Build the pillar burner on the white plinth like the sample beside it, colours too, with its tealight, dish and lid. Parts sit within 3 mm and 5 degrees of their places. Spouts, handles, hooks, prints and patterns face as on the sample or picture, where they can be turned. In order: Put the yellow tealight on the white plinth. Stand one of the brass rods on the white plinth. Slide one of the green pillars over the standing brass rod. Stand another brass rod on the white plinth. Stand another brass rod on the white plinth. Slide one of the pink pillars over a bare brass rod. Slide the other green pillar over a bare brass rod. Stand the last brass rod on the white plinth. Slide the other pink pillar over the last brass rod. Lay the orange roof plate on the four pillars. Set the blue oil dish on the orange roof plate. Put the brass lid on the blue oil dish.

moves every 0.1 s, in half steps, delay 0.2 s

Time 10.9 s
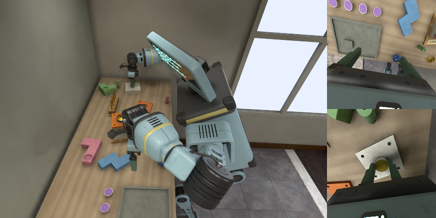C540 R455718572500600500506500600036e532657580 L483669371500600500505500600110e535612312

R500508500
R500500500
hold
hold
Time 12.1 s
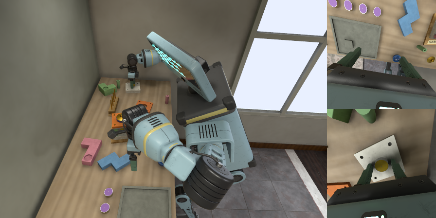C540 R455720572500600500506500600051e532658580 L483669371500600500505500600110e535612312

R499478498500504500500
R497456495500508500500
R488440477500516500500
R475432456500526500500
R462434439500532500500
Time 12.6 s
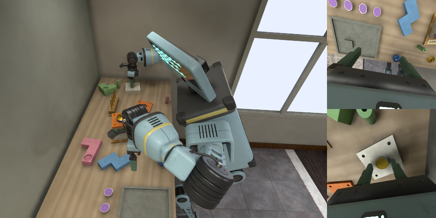C540 R455715571500600500509500600051e532657580 L483669371500600500505500600110e535612312

R456444428500534500480
R454452423500532500500e442474465
R453456421500532500483e440472457
R452462419499534498500e440476452
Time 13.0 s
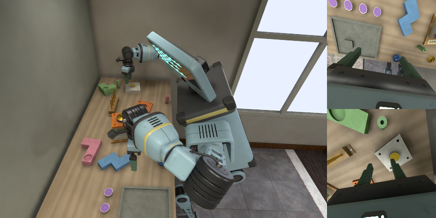C540 R448701559499600500530500595043e523653576 L483669371500600500505500600110e535612312

R451468417499534498500e440482448
R452476419500532500500e443484446
R455488424500530500500e448490446
R466510446500524500500e464498460
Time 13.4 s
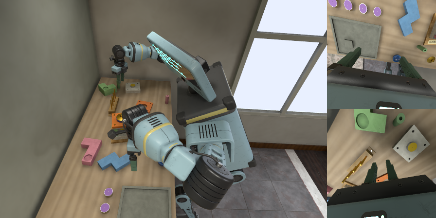C540 R437693542500600500553499585026e510648565 L483669371500600500505500600110e535612312

R479524468498518501500
R491522487498510501500
R498510496
hold
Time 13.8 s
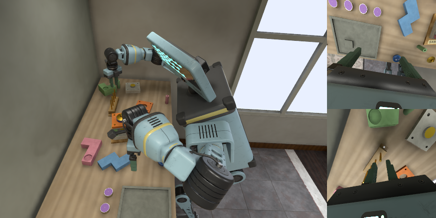C540 R429694529500600500568500573026e501647557 L483669371500600500505500600110e535612312

hold
R501526502
R499550503
R499564503
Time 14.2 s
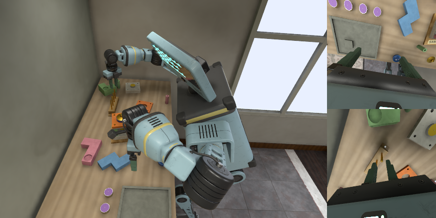C540 R429695529500600500569500572026e501647556 L483669371500600500505500600110e535612312

R500562500
R501550502
R501534502
R500516500
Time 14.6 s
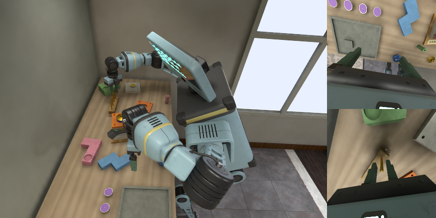C540 R429709529500600500569500573026e501653557 L483669371500600500505500600110e535612312

hold
hold
R500500500500500500474
hold
hold
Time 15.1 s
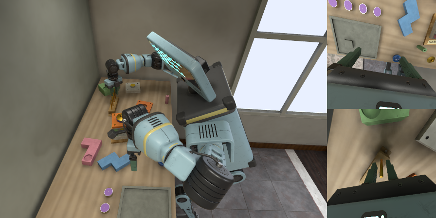C540 R429712529500600500569500573026e501655558 L483669371500600500505500600110e535612312

hold
R500488500
R500466500e502476499
R505446504e506472504
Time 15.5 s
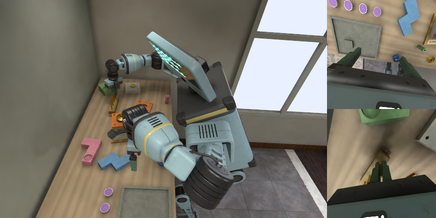C540 R429712529500600500569500573007e501655558 L483669371500600500505500600110e535612312

R511436517e512472510
R524446542
R538462570
R548484590
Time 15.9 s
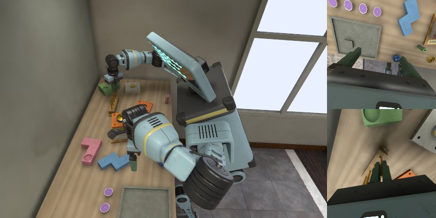C540 R430702531500600500569500572007e502650559 L483669371500600500505500600110e535612312

R552496597
R550510589
R541524576e551508539
R527532553
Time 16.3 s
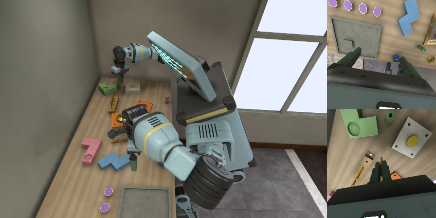C540 R440697548500600500569500573007e514650569 L483669371500600500505500600110e535612312

R514534527
R505528509502500499500
R500512500
hold
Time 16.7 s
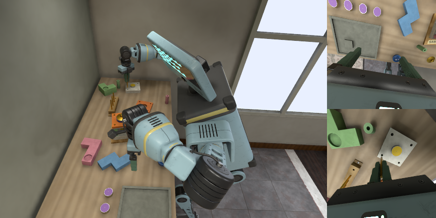C540 R446703560500600500569500572007e522652575 L483669371500600500505500600110e535612312

hold
R500500500
R500502500
R498506501
R498510501
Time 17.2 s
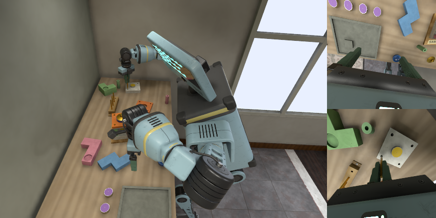C540 R447705560500600500569499573007e522653575 L483669371500600500505500600110e535612312

R498512501
R500510500
R500510500
R500510500
